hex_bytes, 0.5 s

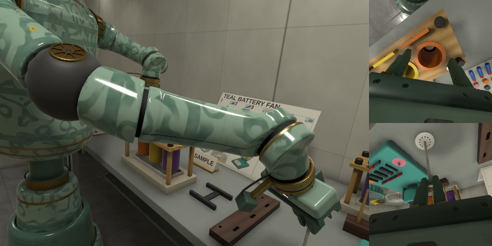R 250 270 358, 52 82 23, -41 0 91, 11. L -127 218 810, -9 100 1, 4 0 100, 77. Base. Camera 395, 2 26 96, 100 -7 0

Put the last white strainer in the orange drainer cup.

6F881C6827AB801793EE17E28AC65F8008008004D2800800800
